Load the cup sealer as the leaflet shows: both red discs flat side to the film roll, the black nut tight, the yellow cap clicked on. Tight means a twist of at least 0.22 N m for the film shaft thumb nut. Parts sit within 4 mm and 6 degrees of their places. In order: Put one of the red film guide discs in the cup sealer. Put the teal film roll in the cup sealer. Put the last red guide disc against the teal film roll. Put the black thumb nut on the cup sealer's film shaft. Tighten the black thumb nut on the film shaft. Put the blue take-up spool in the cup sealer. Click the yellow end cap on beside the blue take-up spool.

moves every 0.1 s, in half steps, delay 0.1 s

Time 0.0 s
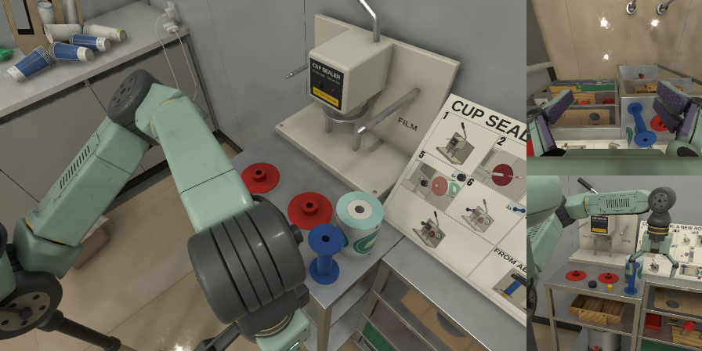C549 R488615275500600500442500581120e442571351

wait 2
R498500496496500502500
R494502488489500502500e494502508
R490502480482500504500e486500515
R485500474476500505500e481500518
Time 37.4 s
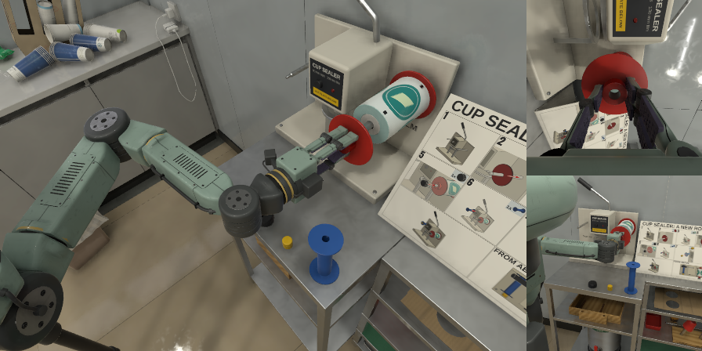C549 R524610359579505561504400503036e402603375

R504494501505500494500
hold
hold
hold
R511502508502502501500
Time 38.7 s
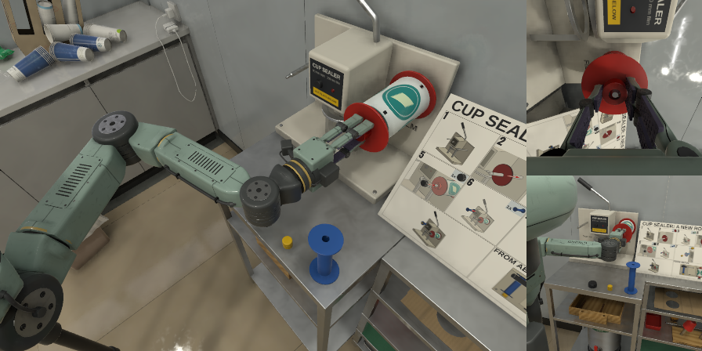C549 R532610365579500561500400500036e406605375

R513500510
R508500506
R503500502
hold
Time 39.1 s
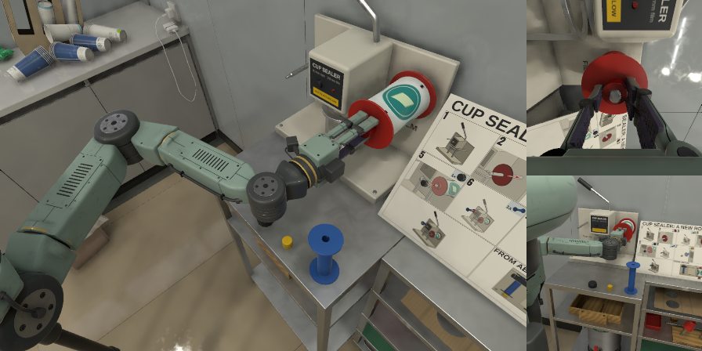C549 R535609367579500561500400500036e407604374

hold
R502500501500500500516
hold
R500500500
hold
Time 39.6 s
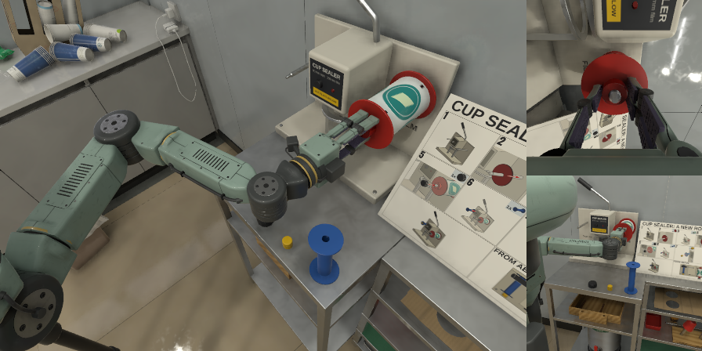C549 R535609367579500561500400500043e407604374

hold
hold
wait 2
R478502483
R454504468497498500500
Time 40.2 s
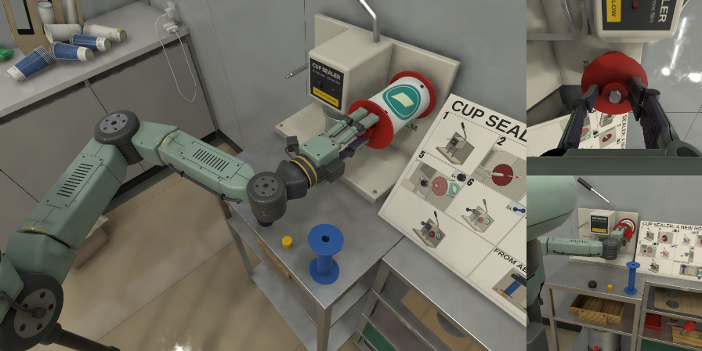C549 R534610367579500561500400500052e407605375

R442512467487494508500e482498504
R445520476478490513500e489494502
R454526485472488517500e494496501
R460530493468486519500e500502500
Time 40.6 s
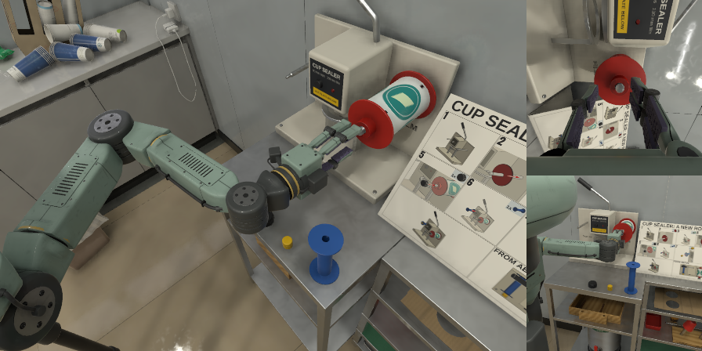C549 R523613361576512564506401511052e403604375

R462530494467484520500e506500499
R462530494468484519500
R462528494468486519500
R464530495468486519500
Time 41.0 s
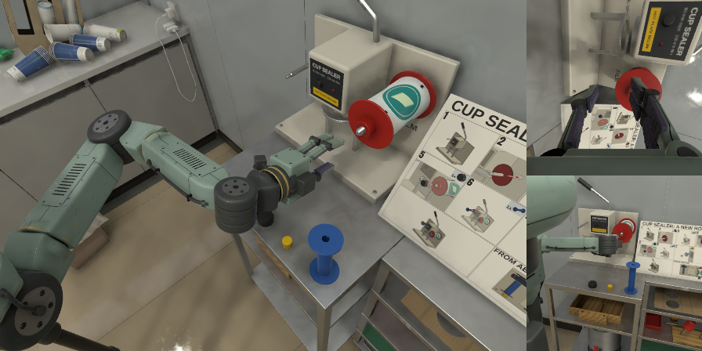C549 R515619360566537566517408535052e404606375

R464528495468486519500
R462530494468484519500
R463530492468486519500
R463530492468486519500
